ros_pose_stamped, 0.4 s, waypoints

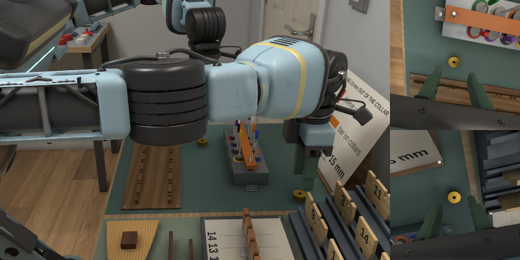R 649 -89 895, 0 0 -100, -1 -100 0, 44. L 475 138 924, -1 0 -100, -6 -100 0, 44. Base. Camera 418 -710 1303, 4 90 -44, 100 -4 0
right_pose: {position: {x: 0.6491, y: -0.0889, z: 0.8946}, orientation: {x: 1.000, y: -0.004, z: -0.002, w: 0.001}}
right_gripper: {position: 0.0437}
left_pose: {position: {x: 0.4748, y: 0.1382, z: 0.9238}, orientation: {x: -1.000, y: 0.028, z: 0.004, w: 0.001}}
left_gripper: {position: 0.0439}
base: {forward: 0.0000, left: 0.0000, turn_left: 0.000}

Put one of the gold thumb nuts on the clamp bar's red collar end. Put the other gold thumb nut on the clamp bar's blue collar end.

right_pose: {position: {x: 0.6490, y: -0.0887, z: 0.8944}, orientation: {x: 1.000, y: -0.004, z: -0.002, w: 0.001}}
left_pose: {position: {x: 0.4719, y: 0.1417, z: 0.8936}, orientation: {x: -1.000, y: 0.002, z: 0.004, w: 0.000}}
